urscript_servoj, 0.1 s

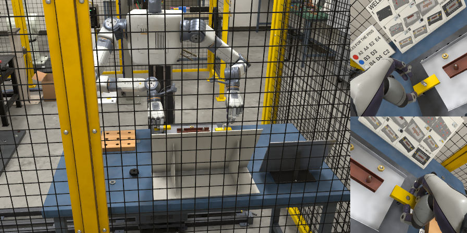R joints 51 14 -89 105 16 -80 80, 443 86 77, -1 7 -100, 97 24 1, 13, tips 17 27 107, 17 66 108, 6 45 63, -10 43 56, -22 41 51. L joints -34 44 25 129 38 -65 27, 373 412 121, 1 -7 -100, -98 -21 0, 35, tips 15 -22 124, 24 -72 125, 6 -72 125, -10 -40 66, -22 -39 59. Torso joints 800. Base. Camera 2083 357 910, -90 -11 -42, -12 99 0
servoj([0.8975, 0.2438, -1.5449, 1.8360, 0.2808, -1.3967, 1.3935]) # right
rq_move(220) # right
set_thumb([0.017, 0.027, 0.107]) # right
set_index([0.017, 0.066, 0.108]) # right
set_middle([0.006, 0.045, 0.063]) # right
set_ring([-0.010, 0.043, 0.056]) # right
set_little([-0.022, 0.041, 0.051]) # right
servoj([-0.5923, 0.7706, 0.4369, 2.2515, 0.6665, -1.1330, 0.4657]) # left
rq_move(162) # left
set_thumb([0.015, -0.022, 0.124]) # left
set_index([0.024, -0.072, 0.125]) # left
set_middle([0.006, -0.072, 0.125]) # left
set_ring([-0.010, -0.040, 0.066]) # left
set_little([-0.022, -0.039, 0.059]) # left
set_torso([0.800])
set_base([0.000, 0.000, 0.0000])

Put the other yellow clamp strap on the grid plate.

servoj([0.8699, 0.2444, -1.5596, 1.8038, 0.2482, -1.3609, 1.3990]) # right
rq_move(255) # right
set_thumb([0.017, 0.035, 0.103]) # right
set_index([0.019, 0.056, 0.104]) # right
set_ring([-0.010, 0.043, 0.055]) # right
rq_move(163) # left
set_thumb([0.014, -0.022, 0.124]) # left
set_little([-0.021, -0.039, 0.060]) # left
set_base([0.000, 0.000, -0.0001])
